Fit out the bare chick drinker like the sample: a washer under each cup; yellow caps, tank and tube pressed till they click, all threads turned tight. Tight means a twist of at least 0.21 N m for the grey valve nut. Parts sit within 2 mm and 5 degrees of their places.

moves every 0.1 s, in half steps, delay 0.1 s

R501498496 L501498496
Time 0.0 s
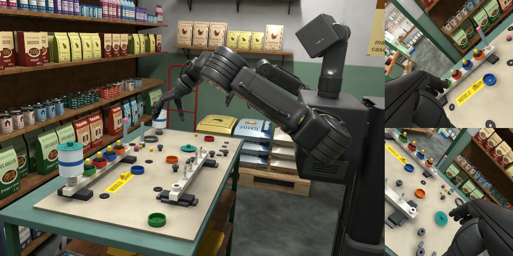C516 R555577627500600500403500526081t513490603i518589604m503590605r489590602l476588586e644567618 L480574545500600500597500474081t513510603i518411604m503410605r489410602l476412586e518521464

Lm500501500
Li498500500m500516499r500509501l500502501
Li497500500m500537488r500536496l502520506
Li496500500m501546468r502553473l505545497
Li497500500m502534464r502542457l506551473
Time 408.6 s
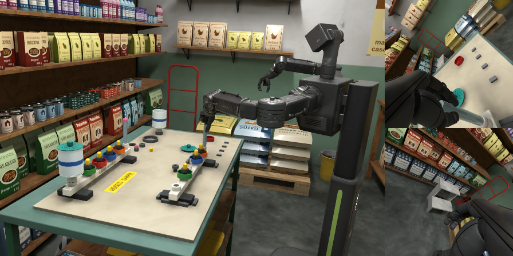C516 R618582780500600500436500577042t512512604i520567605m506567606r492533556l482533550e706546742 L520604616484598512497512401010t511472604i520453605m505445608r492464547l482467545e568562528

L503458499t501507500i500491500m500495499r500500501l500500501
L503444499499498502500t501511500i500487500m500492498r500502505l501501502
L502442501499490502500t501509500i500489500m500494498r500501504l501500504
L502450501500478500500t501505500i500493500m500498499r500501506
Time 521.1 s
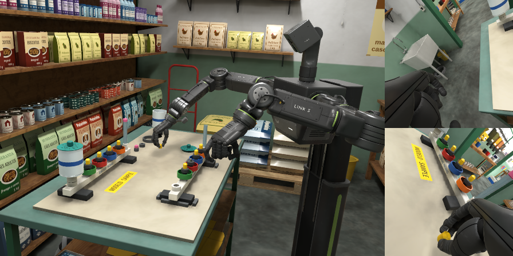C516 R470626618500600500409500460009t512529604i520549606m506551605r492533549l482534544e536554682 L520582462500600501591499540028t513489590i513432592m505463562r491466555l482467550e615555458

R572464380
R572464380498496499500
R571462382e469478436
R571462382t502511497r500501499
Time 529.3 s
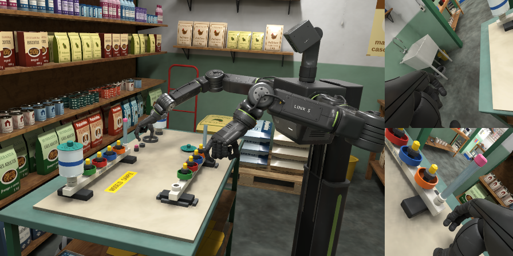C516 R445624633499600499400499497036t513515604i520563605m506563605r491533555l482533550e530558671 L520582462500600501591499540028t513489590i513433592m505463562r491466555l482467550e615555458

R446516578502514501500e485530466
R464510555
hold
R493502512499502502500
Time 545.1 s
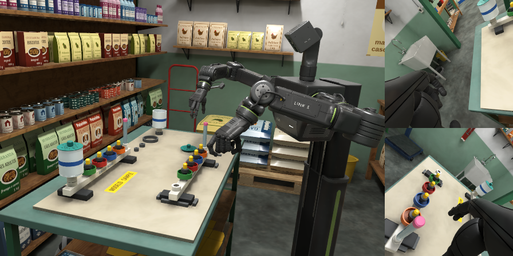C516 R507590629498600502447500415081t513489603i520589604m506590605r492533555l482533550e560549711 L524582474500600501592499540028t513489590i513433592m505463562r491466555l482467550e618555469

R434516627500546500500
R436514627500546500500
R435514625500546500500
R434516627501546498500
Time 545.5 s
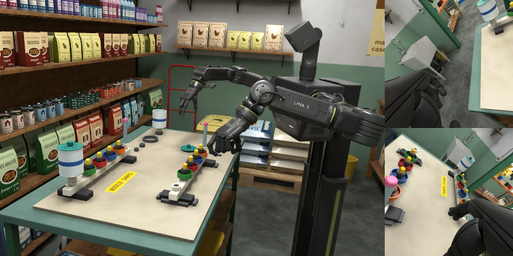C516 R496592649499600501428500431081t512489603i520589604m506590605r492533555l482533550e567554716 L524582474500600501592499540028t513489590i513433592m505463562r491466555l482467550e618555469

R434516627500546500500
R434516627500546500500e515502506
R434514627500548500500
R434514627500548500500
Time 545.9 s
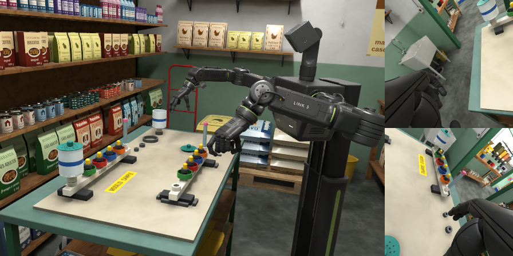C516 R485595669500600501413501451081t512489603i520589604m506590605r492533555l482533550e570555718 L524582474500600501592499540028t513489590i513432592m505463562r491466555l482467550e618555469

R435514625500546500500
R433514624499546502500
R433514624499546502500
R433514624499546502500
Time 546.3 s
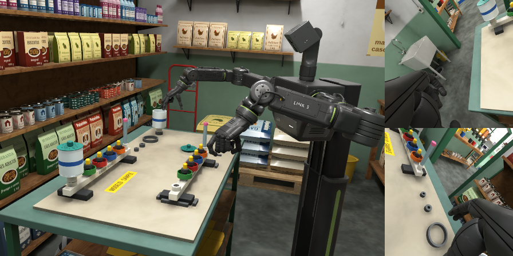C516 R475598689501600499403501475081t512489603i520589604m506590605r492533555l482533550e568555717 L524582474500600501592499540028t513489590i513432592m505463562r491466555l482467550e618555469

R433514624499546502500
R434514620501546503500
R438514615502544501500
R447510599502538501500e444492461
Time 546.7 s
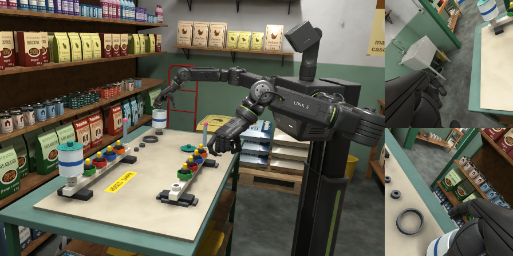C516 R464600709501600499400501500081t512489603i520589604m506590605r492533555l482533550e562555713 L524582474500600501592499540028t513489590i513432592m505463562r491466555l482467550e618555469

R456506580501532503500e450492463
R470504555501522503500
R484500530
R493498512
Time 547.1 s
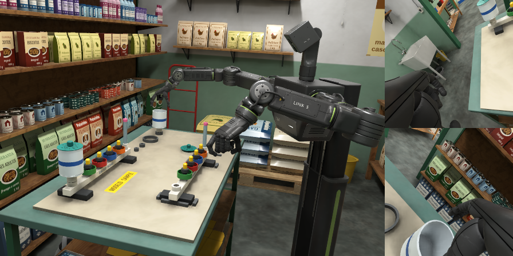C516 R458602720500600498401501515081t512489603i520589604m506590605r492533555l482533550e555554709 L523582474500600501592499540028t513489590i513433592m505463562r491466555l482467550e618555469

hold
hold
hold
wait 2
R503498497
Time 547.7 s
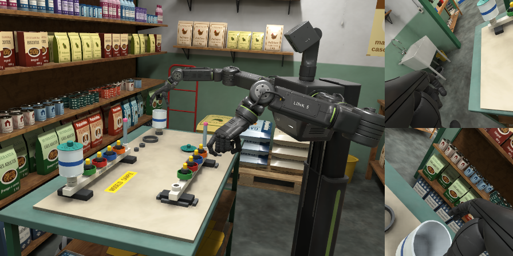C516 R458602720500600499401500515081t512489603i520589604m506590605r492533555l482533550e555554708 L524582474500600501592499540028t513489590i513433592m505463562r491466555l482467550e618555469

hold
hold
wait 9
R502516501
R502536501502500501500
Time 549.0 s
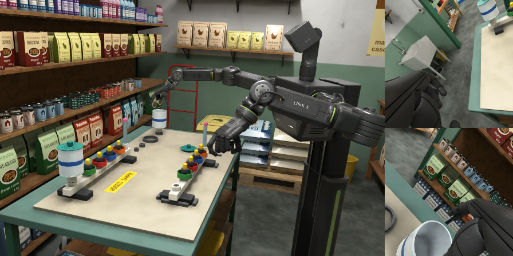C516 R458602720500600499401500515081t512489603i520589604m506590605r492533555l482533550e555554708 L524582474500600501592499540028t513489590i513432592m505463562r491466555l482467550e618555469

R502550501
R502554501503500499500
R502544501
R503532499
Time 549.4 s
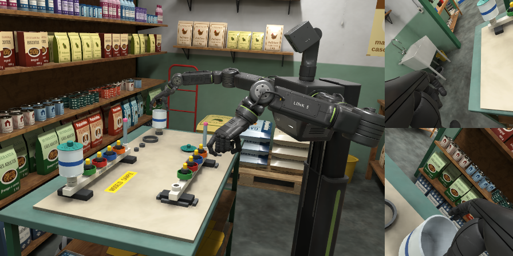C516 R457610720500600500401500515081t512489603i520589604m506590605r492533555l482533550e554557708 L524582474500600501592499540028t513489590i513433592m505463562r491466555l482467550e618555469

R503518499
hold
hold
hold
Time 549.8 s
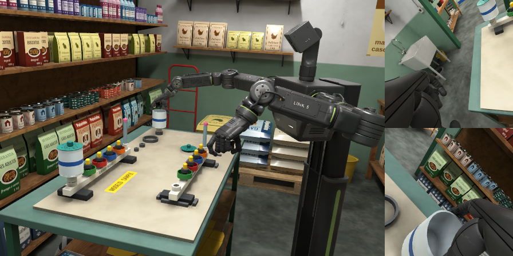C516 R457613720500600500401500515081t513490603i520589604m506590605r492533555l482533550e554558708 L524582474500600501592499540028t513489590i513433592m505463562r491466555l482467550e618555469

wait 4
Rt501501500
hold
hold
hold
Rt499499500
Rt499510501i500492501m500496500
Ri500491501m500495500
Rt500503501i500494501m500495500
R503498499500502500500i500500501m500495500
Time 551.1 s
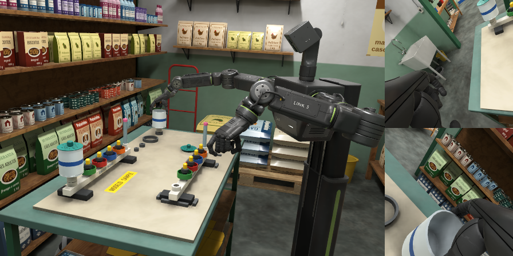C516 R458613720500600500401500515076t512496604i520584604m505585605r492533555l482533550e554558708 L524582474500600501592499540028t513489590i513433592m505463562r491466555l482467550e618555469

Rm500495500
Rm500495500
Rt500511502i499494501m500498500
R502498501499502502500t500521503i499489502m500494500r500500498l500500498
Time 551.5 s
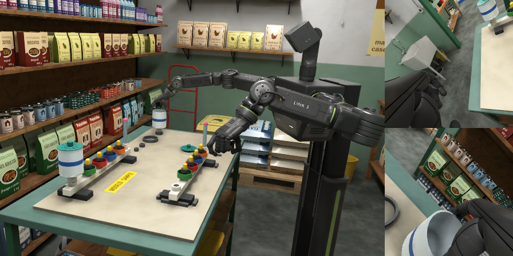C516 R457613720501600500401501516079t512492604i520585605m505582605r492533555l482533550e554558708 L524582474500600501592499540028t513489590i513433592m505463562r491466555l482467550e618555469

R502496501t501529502i499486502m500489500
R502490501t501526502m500488500r500500497l501500498
R502482501i499486502l501500498
R503468499r500500498
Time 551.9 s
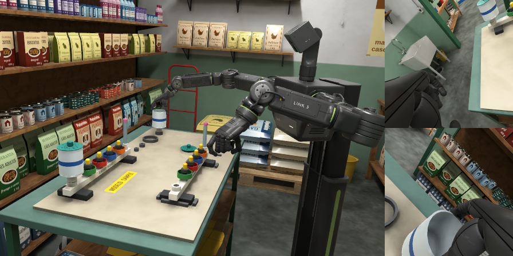C516 R457612720500600500401500517074t512496605i520583605m505582605r492533552l483533547e554558708 L523582474500600501592499540028t513489590i513433592m505463562r491466555l482467550e618555469

R503454499r500500498l500500498
R503440499502498501500
R503434499r500500498l500500498
R503438499
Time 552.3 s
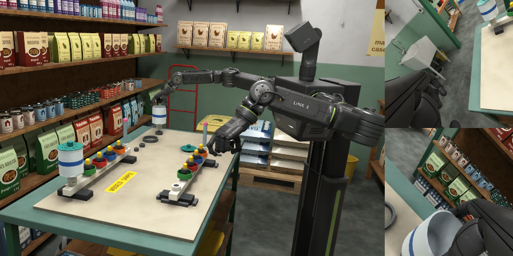C516 R457604720500600500401500516074t512496605i520583605m505582605r492533550l482533545e555555708 L524582474500600501592499540028t513489590i513433592m505463562r491466555l482467550e618555469

R503450499500498500500r500501498l500501498
R503468499
hold
Rr499501499l500501499
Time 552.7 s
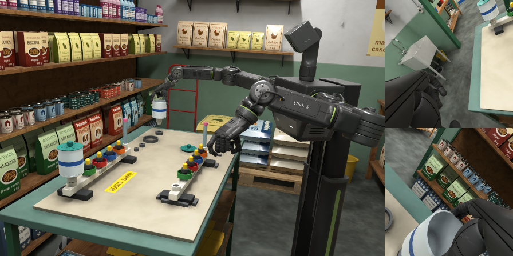C516 R457598720500600500401500515074t512496605i520583605m505582605r492534548l482534544e555553708 L524582474500600501592499540028t513489590i513432592m505463562r491466555l482467550e618555469

hold
hold
B501502500
B507511500
Rt501524502r500501499 B514522501
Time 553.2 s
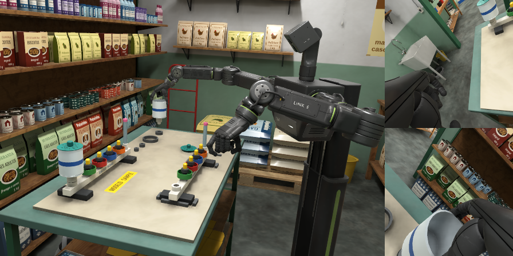C516 R457598720500600500401500515074t512496605i520583605m505582605r491535548l482535543e554553706 L523582474500600500592500540028t513489590i513432592m505463562r491466555l482467550e617555468

B518528501
R499494485 B514524501
B507512500
hold
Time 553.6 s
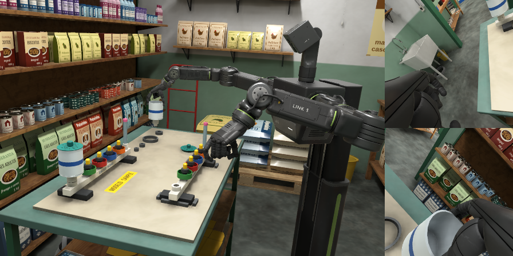C516 R452598706501600501401500515074t512496605i520583605m505582605r492536547l482535543e551553696 L519584460501600501591499540028t513489590i513432592m505463562r491466555l482467550e614555458

hold
hold
hold
hold
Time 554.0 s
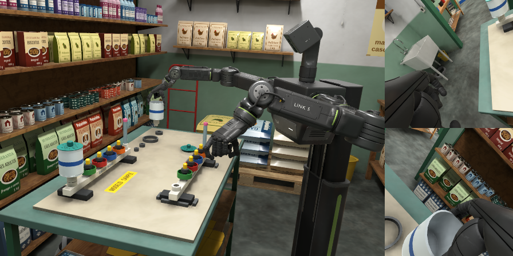C516 R454598711500600500401500515074t512496605i520583605m505582605r492536547l482535543e551553697 L520581464500600500592500540028t513489590i513432592m505463562r491466555l482467550e614555458

hold
hold
hold
hold
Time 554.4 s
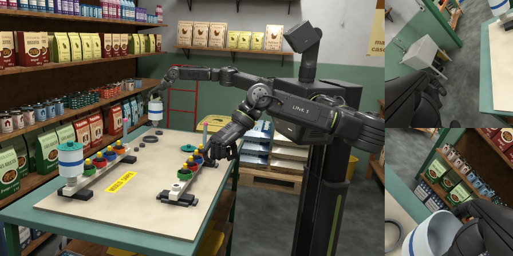C516 R453598708500600500401500515074t512496605i520583605m505582605r492536547l482535543e551553697 L520582462500600501592499540028t513489590i513432592m505463562r491466555l482467550e614555458

hold
hold
hold
R508496479500498500500
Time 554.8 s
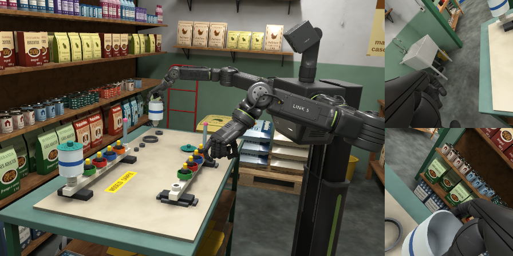C516 R453598709500600500401500515074t512496605i520583605m505582605r492536547l482535543e551553697 L520582462500600501592499540028t513489590i513432592m505463562r491466555l482467550e614555458

R511494459500494500500
R517492427500490500500
R521492401500488500500
R526490377500484500500
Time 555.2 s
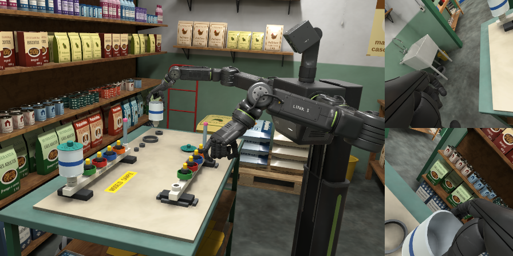C516 R455597702500600500401500512074t512496605i520583605m505582605r492536547l482535543e553553699 L520582463500600500592499540028t513489590i513432592m505463562r491466555l482467550e614555458

R529490363500482500500
R531488358500480500500e500490500
R532490356498480499500e494484493
R533490354498480499500
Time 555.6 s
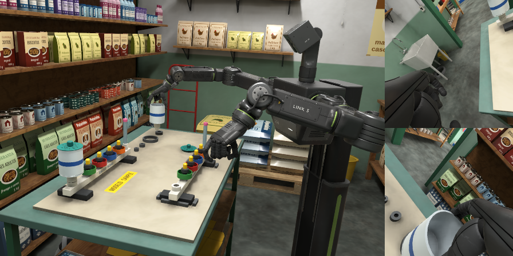C516 R459596681500600501400500502074t512496605i520583605m505582605r492536547l482535543e555552700 L520582462500600501592499540028t513489590i513432592m505463562r491466555l482467550e614555458

R531490353498482499500
R531488353498482499500
R531490353498482499500
R533490354498480499500
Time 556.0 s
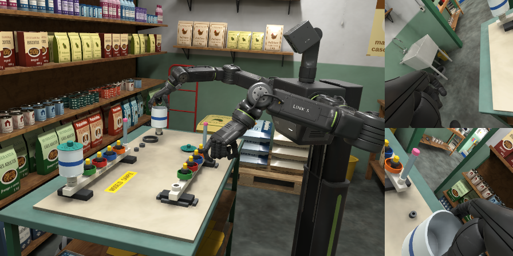C516 R463595657500600501400500492074t512496605i520583605m505582605r492536547l482535543e551550697 L520582462500600501592499540028t513489590i513432592m505463562r491466555l482467550e614555458

R530490355500480500500e458478458
R530490355500480500500e453474450
R530488355500480500500e451472443
R532490356498480499500e451476438
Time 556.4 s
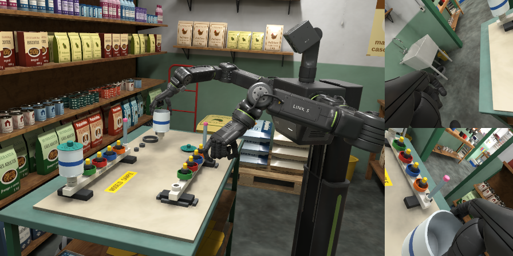C516 R468593634500600501402500482074t512496605i520583605m505582605r492536547l482535543e544546689 L520582462500600501592499540028t513489590i513432592m505463562r491466555l482467550e614555458

R532490356498480499500e449478431
R530490355498482499500e450480425
R530490355498482499500e450482419
R530490355500482500500e453480411
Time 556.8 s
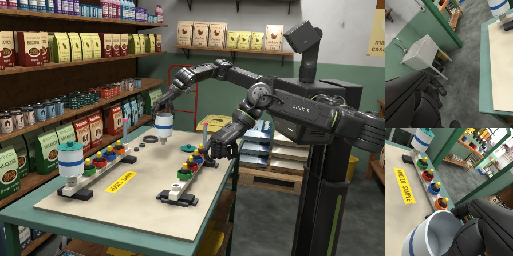C516 R472592610500600501404500471074t512496605i520583605m505582605r492536547l482535543e536543678 L520582462500600501592499540028t513489590i513432592m505463562r491466555l482467550e614555458

R531490358500480500500e455482405
R531490358500480500500e459484401
R531490358497480501500e463488396
R531490358497480501500e469490392
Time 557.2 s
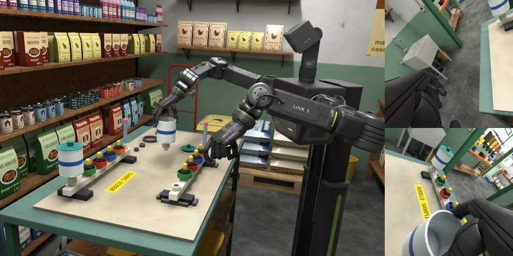C516 R477591587500600501408501461074t512496605i520583605m505582605r492536547l482535543e529540662 L520582462500600501592499540028t513489590i513432592m505463562r491466555l482467550e614555458

R531490358497482501500
R531490358498482499500
R531488358498482499500
R531488358500480500500t501523502m500488500e493504375
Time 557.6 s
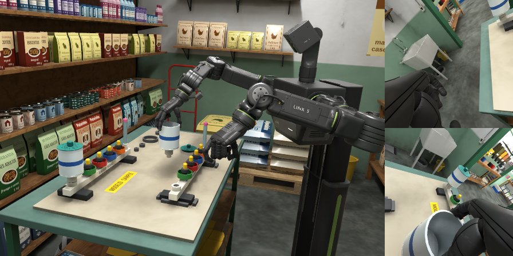C516 R481589563500600501412501452074t512496605i520583605m505582605r492536547l482535543e526539644 L520582462500600501592499540028t513489590i513432592m505463562r491466555l482467550e614555458

R531490358499480502500e500506371
R531490358499480502500e509508371
R531492360497482501500e516516369
R528500367497482501500
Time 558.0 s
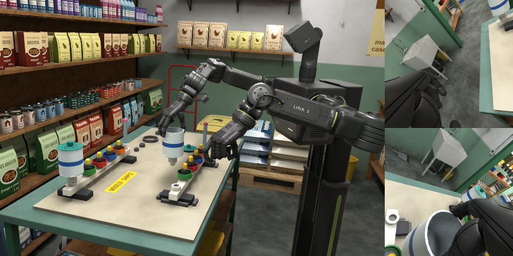C516 R486588540501600501418501442074t512496605i520583605m505582606r492536547l482535543e526540623 L520582462500600501592499540028t513489590i513432592m505463562r491466555l482467550e614555458

R524514383497484501500e522548386
R518530415499486502500e516562414
R511540449499490502500e508562445
R506534479499494502500e502548473
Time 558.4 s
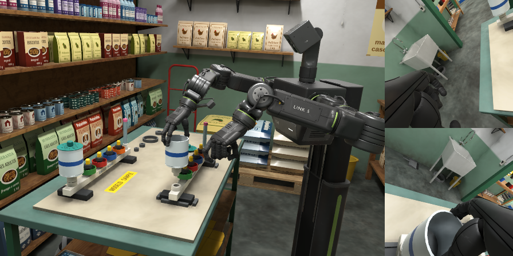C516 R489591521500600501424501435074t512496605i520583605m505582606r492536547l482535543e529548608 L520582462500600501592499540028t513489590i513432592m505463562r491466555l482467550e614555458

Re501526492
hold
hold
hold
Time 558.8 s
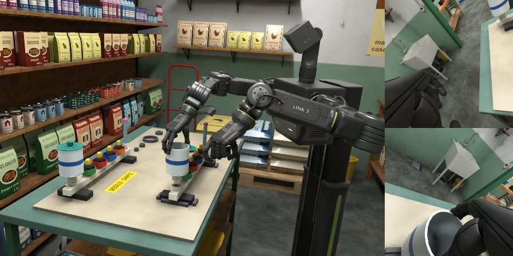C516 R490594519500600501425500434074t512496605i520583605m505582606r492536547l482535543e529551607 L520582462500600501592499540028t513489590i513432592m505463562r491466555l482467550e614555458

hold
hold
R500498504
R502498507
R501498509
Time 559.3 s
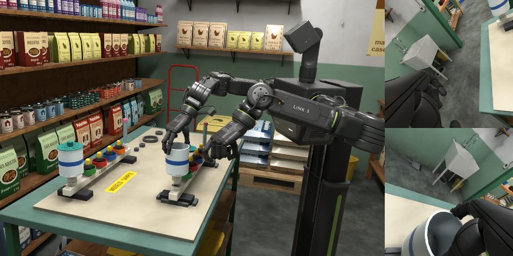C516 R489594519500600501425500434074t512496605i520583605m505582606r492536547l482535543e529551607 L520582462500600501592499540028t513489590i513432592m505463562r491466555l482467550e614555458

hold
hold
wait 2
R503500503
R504502506
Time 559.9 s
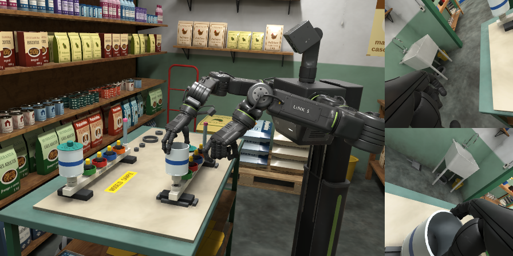C516 R489594520500600501425500434074t512496605i520583605m505582606r492536547l482535543e529551608 L520582462500600501592499540028t513489590i513432592m505463562r491466555l482467550e614555458

R504506506
R502510505
R502512505
R503514503
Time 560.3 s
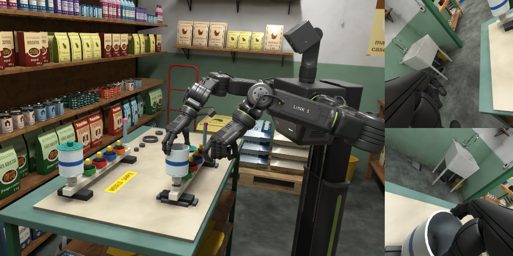C516 R489596520500600501425500434074t512496605i520583605m505582606r492536547l482535543e528551609 L520582462500600501592499540028t513489590i513432592m505463562r491466555l482467550e614555458

R503514503
R503512503
R503512503
R503512503
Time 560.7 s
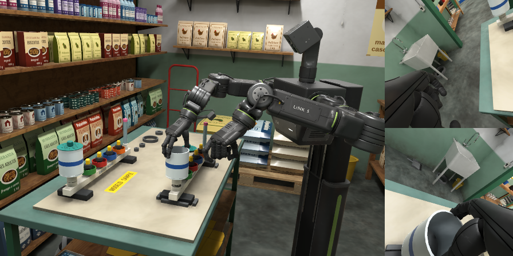C516 R489599520500600501425500434074t512496605i520583605m505582606r492536547l482535543e528553609 L520582462500600501592499540028t513489590i513432592m505463562r491466555l482467550e614555458

hold
R501504503
hold
hold
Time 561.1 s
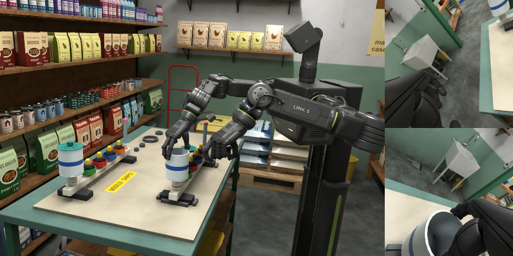C516 R490600520500600500425500434074t512496605i520583605m505582606r492536547l482535543e528553609 L520582462500600501592499540028t513489590i513432592m505463562r491466555l482467550e614555458

hold
Rt500513501i499492501m500492500
Rt500502500i500499500m500499500
Rt500499500i500501500m500501500
Rt500499500i500502500m500502500
R503490503500502500500t500499500i500502500m500502500
R503480503t500499500i500502500m500503500
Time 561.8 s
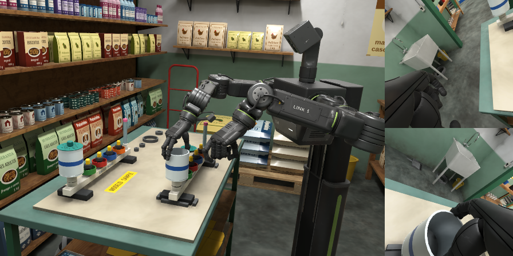C516 R489600520500600501425500434080t512493604i521587605m505584606r492536547l482535543e528553608 L520582462500600501592499540028t513489590i513432592m505463562r491466555l482467550e614555458

R503462503t500497499i500502499m500505500r500500501l500500501
R502448505r500499503l500499503
R502432516500498500500i499501500r500498506l501498504
R504430534498494499500r500499505l500499504
